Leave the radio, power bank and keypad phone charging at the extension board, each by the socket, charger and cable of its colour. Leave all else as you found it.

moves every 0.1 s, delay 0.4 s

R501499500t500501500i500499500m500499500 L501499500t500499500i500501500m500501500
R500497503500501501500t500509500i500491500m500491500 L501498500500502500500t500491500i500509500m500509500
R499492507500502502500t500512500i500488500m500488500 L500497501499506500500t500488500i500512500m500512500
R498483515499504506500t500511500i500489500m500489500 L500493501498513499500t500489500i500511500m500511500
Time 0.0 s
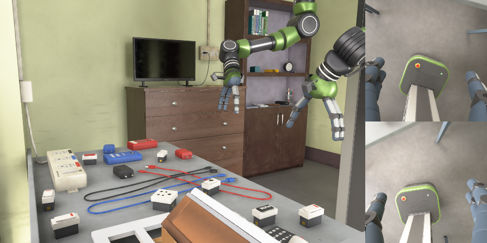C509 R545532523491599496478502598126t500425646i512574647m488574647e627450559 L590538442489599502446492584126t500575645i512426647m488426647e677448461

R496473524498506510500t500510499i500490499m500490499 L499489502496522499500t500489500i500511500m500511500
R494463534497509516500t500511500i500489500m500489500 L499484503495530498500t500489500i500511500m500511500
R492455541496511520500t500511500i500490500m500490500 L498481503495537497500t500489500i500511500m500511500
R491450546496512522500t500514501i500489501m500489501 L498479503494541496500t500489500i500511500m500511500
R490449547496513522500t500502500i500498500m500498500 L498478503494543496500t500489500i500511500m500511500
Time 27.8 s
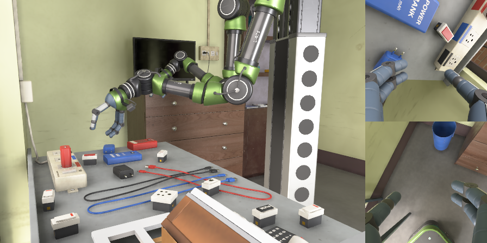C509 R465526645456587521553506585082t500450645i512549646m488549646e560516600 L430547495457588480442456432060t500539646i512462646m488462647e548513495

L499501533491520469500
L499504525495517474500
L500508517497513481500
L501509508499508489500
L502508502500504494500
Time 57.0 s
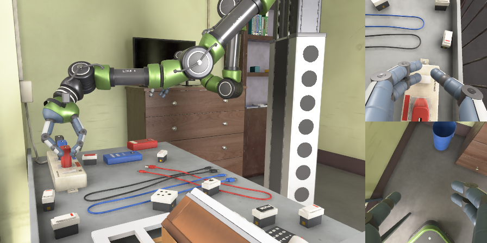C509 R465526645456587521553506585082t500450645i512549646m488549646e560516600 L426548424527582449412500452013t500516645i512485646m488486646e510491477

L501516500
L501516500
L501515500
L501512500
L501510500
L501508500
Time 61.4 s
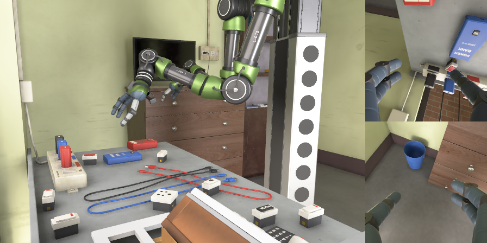C509 R478534687455576548558485580082t500450645i512549646m488549646e557516605 L445537502440580494545528415079t500549646i512452647m488452646e549513496

L512498540533472499500
L511498541533471495500
L510498542532471492500
L511499544530470489500
L512498547527469486500
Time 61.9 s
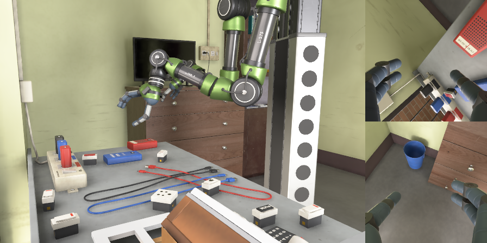C509 R478534687455576548558485580082t500450645i512549646m488549646e557516605 L449537521426567506559569459079t500549646i512452647m488452646e556514495

L513498552523468483500
L514498557520468481500
L514499562516467480500
L516500566513465480500
L517500569510464484500
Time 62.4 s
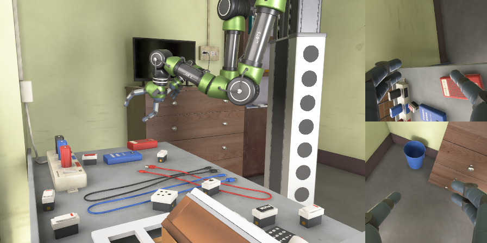C509 R478534687455576548558485580082t500450645i512549646m488549646e557516605 L453536538430571506571569516079t500549646i512452647m488452646e553514498

L518501570510462489500
L518501570511461495500
L519502568513461501500
L519503566515461507500
L518504564517461511500
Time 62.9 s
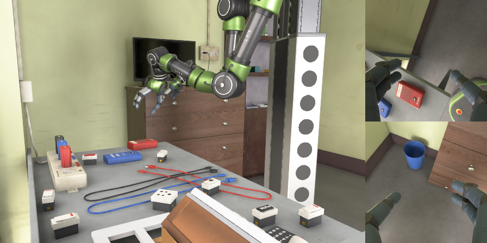C509 R478534687455576548558485580082t500450645i512549646m488549646e557516605 L459537566453588494562537569079t500549646i512452647m488452646e542508511

L516504560517463512500
L515504554517467512500
L512503544515474511500
L509501532512481509500
R501499499 L506501519508488506500
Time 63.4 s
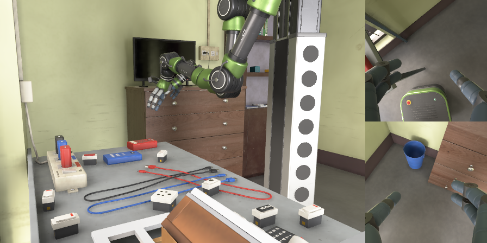C509 R478534687455576548558485580082t500450645i512549646m488549646e557516605 L467538596459590485512522597079t500549646i512452647m488452646e543504523

L503500509
hold
hold
hold
B500501501
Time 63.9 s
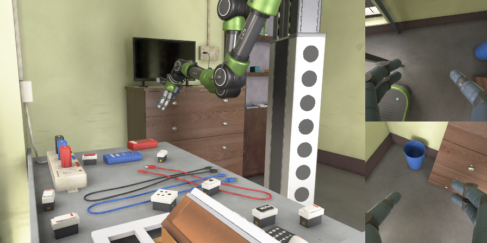C509 R478534687455576548558485580082t500450645i512549646m488549646e558516605 L471540614452587485474502596079t500549646i512452647m488452646e547502532

B500508508
B499521522
B498536537
B497548548
B496556555
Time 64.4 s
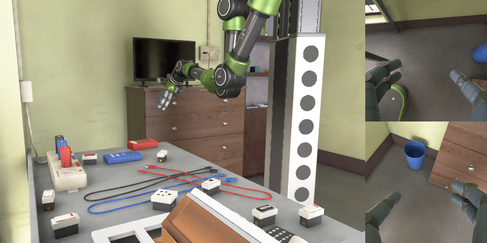C509 R478534686455576547558485580082t500450645i512549646m488549646e557516605 L471540614452586486472500596079t500549646i512452647m488452646e547502532

L502498498 B495559559
B495556557
B496548550
B497538540
B498524526
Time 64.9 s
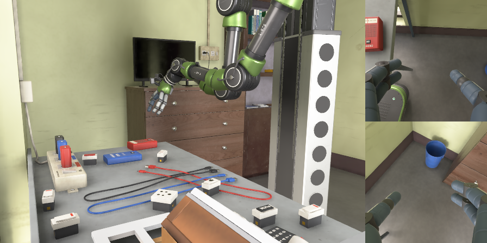C509 R461534643448575539544484588082t500450645i512549646m488549646e554516580 L466540570455586478456500590079t500549646i512452647m488452646e554502506

B499510511
hold
hold
hold
hold
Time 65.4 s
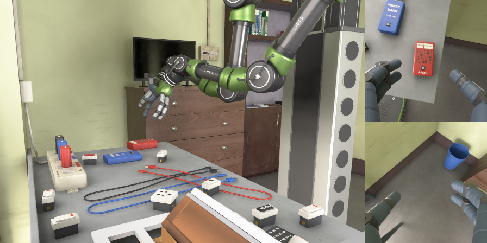C509 R453533602442575532530484594082t500450645i512549646m488549646e553516551 L469539531458586472443499582079t500549646i512452647m488452646e566502478

hold
hold
hold
hold
hold
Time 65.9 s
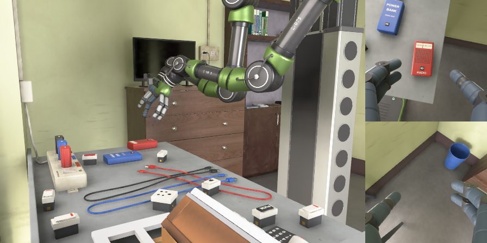C509 R453534604442576531530485594082t500450645i512549646m488549646e553516550 L468540533458586471443500582079t500549646i512452647m488452646e567502478

hold
hold
hold
L502503499
L503508497
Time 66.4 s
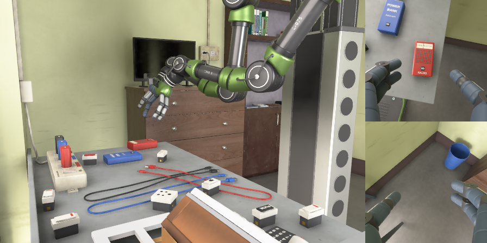C509 R453534604442576531530485594082t500450645i512549646m488549646e554516550 L468540533458586471443500582079t500549646i512452647m488452646e567502478

L504516495
L503521493
L502523492500499500500
L500522492
L499517494
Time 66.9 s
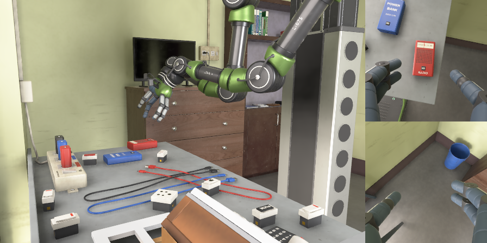C509 R453534603442576531530485594082t500450645i512549646m488549646e554516550 L469541532458586471443500582079t500549646i512452647m488452646e567502477

L498511497
L499505498
hold
hold
hold
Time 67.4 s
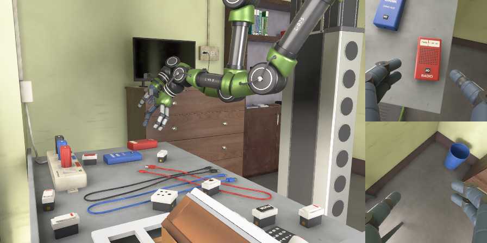C509 R453534603442576531530485594082t500450645i512549646m488549646e554516550 L469550529459586471443500582079t500549646i512452647m488452646e568503475

L499503499
L497508498
L492517496
L489524494501501500500
L487527493
L487527493
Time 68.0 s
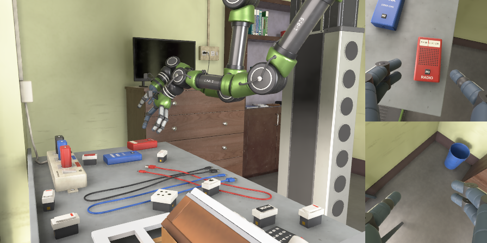C509 R453534603442576531530485594082t500450645i512549646m488549646e554516550 L468552529459586471443500582079t500549646i512452647m488452646e568503475

L489522494500500500500
L492517494
L496511495
L498506497
hold
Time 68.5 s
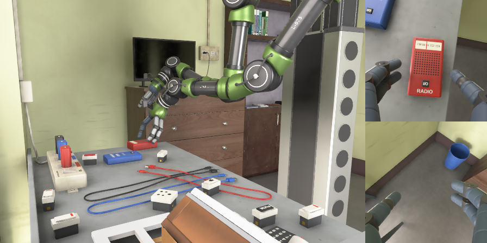C509 R453534603442576531530485594082t500450645i512549646m488549646e554516550 L463562527459587472443500582079t500549646i512452647m488452646e564501476

hold
hold
Lt500496500i500504500m500504500
Lt500488500i500512500m500512500
Lt500488500i500512500m500512500
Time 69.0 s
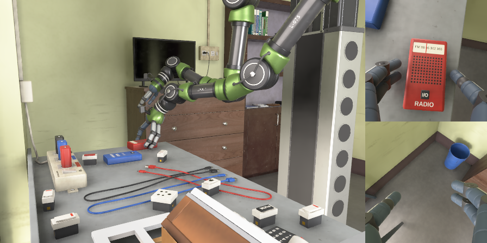C509 R453534603442576531530485594082t500450645i512549646m488549646e554516550 L461567525459587472443500582079t500549646i512452647m488452646e562500476

Lt500489500i500512500m500512500
Lt500494500i500504500m500505500
Lt500487498i500509499m500509499
Lt500478494i500516497m500515497
Lt500477493i500518496m500518496
Lt500476493i500522495m500521496
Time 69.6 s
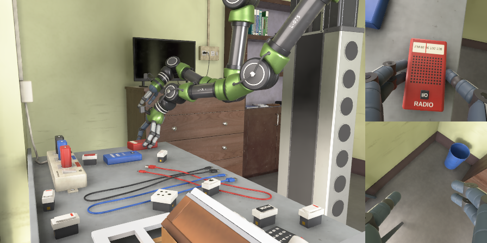C509 R453534603442576531530485594082t500450645i512549646m488549646e554516550 L461566525459587471443500582056t500537646i512463647m488463647e562500476

L501496500
L501493500
L501487500
L501482500
L501482500
L501484500
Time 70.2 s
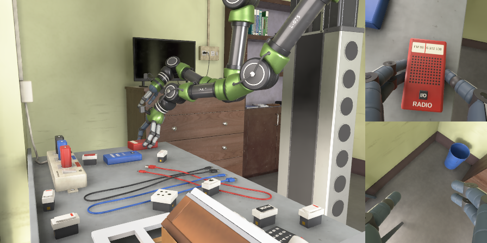C509 R453534603442576531530485594082t500450645i512549646m488549646e554516550 L461566525459587471443500582054t500535645i512464647m488463647e562500476

L501490499
L501494499
hold
L501498500
hold
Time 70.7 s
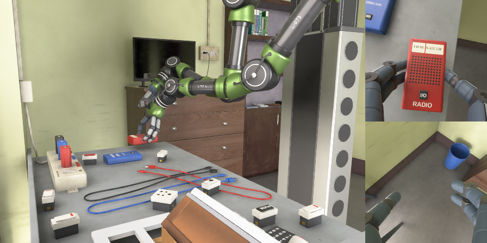C509 R453534603442576531530485594082t500450645i512549646m488549646e554516550 L461560525459587472443500582054t500535645i512464647m488464647e563501476

hold
L500496494500503500500
L499492486500505499500
L496487471501510498500
L494483458501515497500
L492481445501521496500
L491481436502526496500
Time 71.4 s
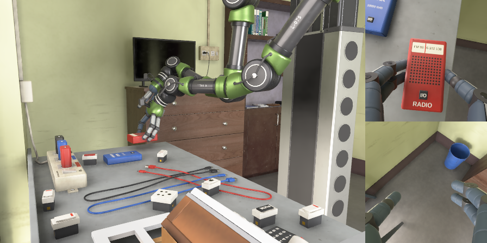C509 R453534603442576531530485594082t500450645i512549646m488549646e554516550 L461559525459587472444500583054t500535645i512464647m488464647e563501475

L489484430502528497500
L488489428502530498500
L488495427501530500500
L489501427501530501500
L489508427501529502500
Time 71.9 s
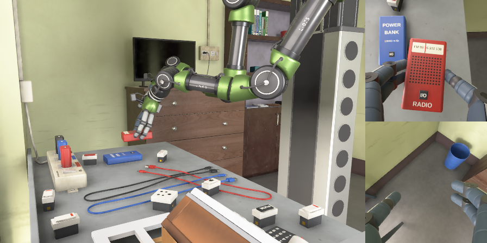C509 R453534603442576531530485594082t500450645i512549646m488549646e554516550 L457553504458589485468501595054t500535645i512464647m488464647e566506463

L489513429501529503500
L489519432501527503500
L490524438501525504500
L493526450500520504500
L496525463500515503500
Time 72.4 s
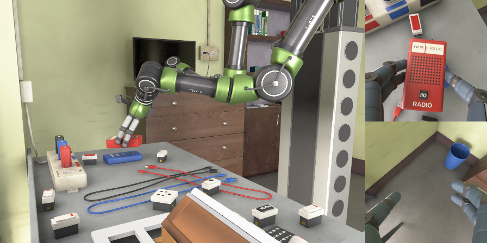C509 R453534603442576531530485594082t500450645i512549646m488549646e554516550 L452553474456589506512499599054t500535645i512464647m488464647e562506449

L498519478500509502500
L500513488
L500507496
L501503498
hold
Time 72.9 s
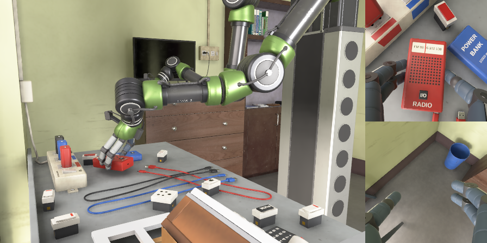C509 R453534603442576531530485594082t500450645i512549646m488549646e554516550 L449563453455587520541499591054t500535645i512464647m488464647e551499437

hold
Lt500482496i500517497m500516497
Lt500494499i500506499m500506499
Lt500501500i500499500m500499500
Lt500502500i500498500m500498500
Lt500503500i500497500m500497500
Lt500503500i500496500m500496500
Lt500512500i500489500m500489500
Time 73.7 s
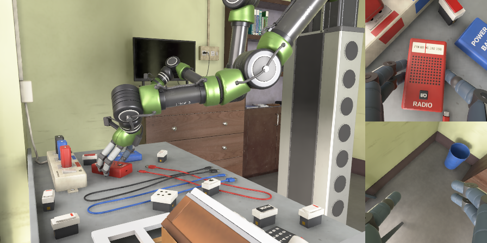C509 R453534603442576531530485594082t500450645i512549646m488549646e554516550 L448566450455587522544500590055t500536645i512463647m488463647e548497435

Li500492500m500492500
hold
hold
Lt500500501i500499500
L503496499
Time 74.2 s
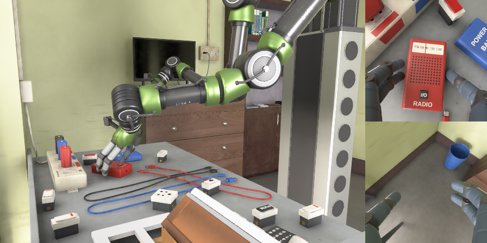C509 R453534603442576531530485594082t500450645i512549646m488549646e554516550 L448566450455587522544500590072t500544645i512455647m488455647e548497435

L505492498
L509483496
L514476494
L515473493
L514476493
L509484496
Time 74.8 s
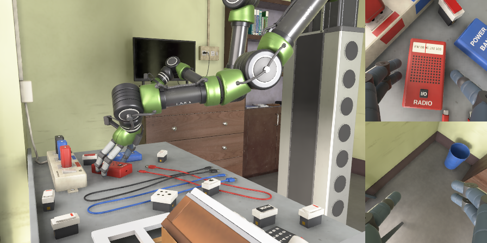C509 R453534603442576531530485594082t500450645i512549646m488549646e554516550 L449565449455587522544500590079t500549646i512452647m488453647e549498435

L505492498
hold
hold
hold
R502499493500499499500 L505495497498499502500
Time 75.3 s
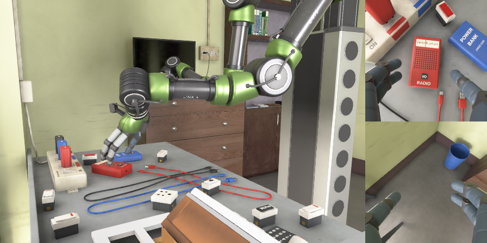C509 R453534603442576531530485594082t500450645i512549646m488549646e554516550 L453557447455587522544500590079t500549646i512452647m488453647e556502435

R502500485500497498500 L510489494496499505500
R502502471499495497500 L519481489492497509500
R503503457498492496500 L527473485488496513500
R503504443497490495500 L533467482486495516500
R504505434496488494500 L534466482485494517500
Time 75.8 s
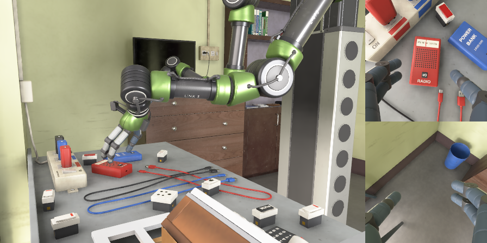C509 R453534603442576531530484594082t500450645i512549646m488549646e554516550 L454555447455587521544500590079t500549646i512452647m488453647e556502435

R504506429496486495500 L529472485488495514500
R504507427495485496500 L521479489491497510500
R504507427495485498500 L511488493
R503507427495485499500
R504507427495485499500
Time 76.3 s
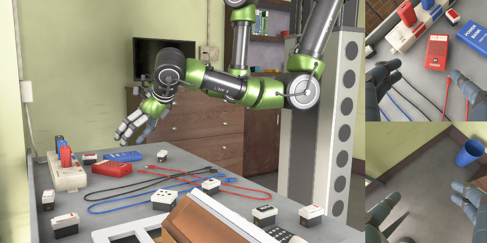C509 R454536581445581521516486598082t500450645i512549646m488549646e558516546 L465543440437578502535526590079t500549646i512452647m488453647e575511439

R504507427495485499500
R504507427496485498500
R504507427497485498500
R504507427498485496500
R503506427498485495500
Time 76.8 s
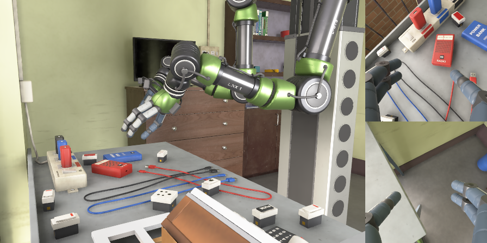C509 R455540549445583504494492599082t500450645i512549646m488549646e564516544 L469539437432574497531533589079t500549646i512452647m488453647e583514440

R503506426499486494500
R503507427499486494500
R502508430499486494500
R501509435499487495500
R499511446499490496500
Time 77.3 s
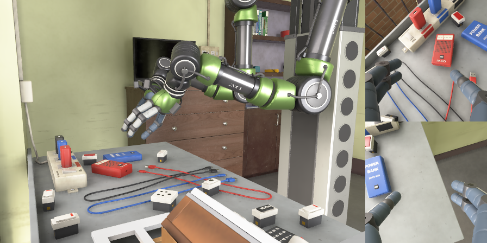C509 R457543521449586491475495597082t500450645i512549646m488549646e564516546 L469539437432574497532533589079t500549646i512452647m488453647e583514440

R497512459499492497500
R496512475
R497509487
R498506495499499500500
hold
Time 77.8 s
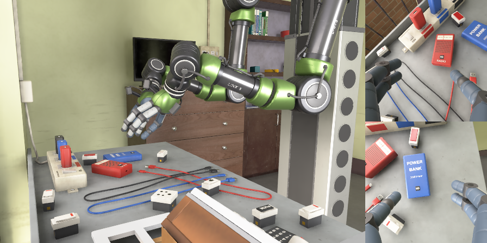C509 R457547490460590482456498590082t500450645i512549646m488549646e553516543 L469539437432574497532533589079t500549646i512452647m488453647e583514440

hold
R501499500
hold
hold
R499503499
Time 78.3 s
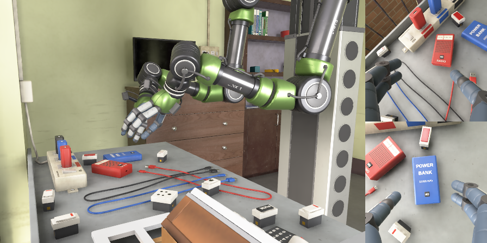C509 R456551485461590480453500588082t500450645i512549646m488549646e549516542 L469539437432574497532533589079t500549646i512452647m488453647e583514440

R497509498
R493518496
R490525495
R488528494
R489528494
R491523495
R493518496
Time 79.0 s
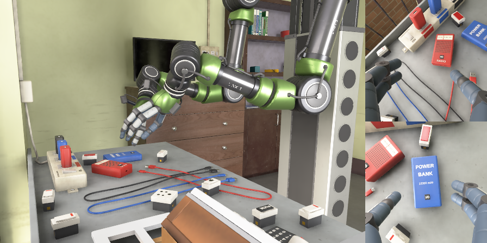C509 R455555484461590480453500588082t500450645i512549646m488549646e549516541 L469539437432574497532533589079t500549646i512452647m488453647e583514440

R495511497
R498507498
hold
hold
hold
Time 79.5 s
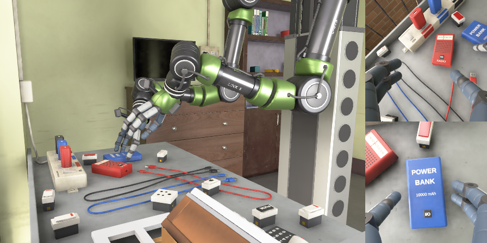C509 R450565482461590480453500588082t500450645i512549646m488549646e544515540 L469539437432574497532533589079t500549646i512452647m488453647e583514440

Rt500505500i500495500m500495500
Rt500513500i500487500m500487500
hold
Rt500507500i500494500m500494500
Rt500506500i500495500m500495500
Rt500514498i500489499m500489499
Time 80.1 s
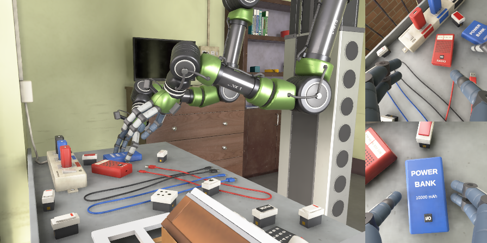C509 R450567481461590480453500588077t500452645i512546646m488546646e544515539 L469539437432574497532533589079t500549646i512452647m488453647e583514440

Rt500523494i500482497m500482497
Rt500523494i500482497m500482497
Rt500525494i500479496m500479496
R500496501t500524494
R500493501499500500500
R500487500
R501482500
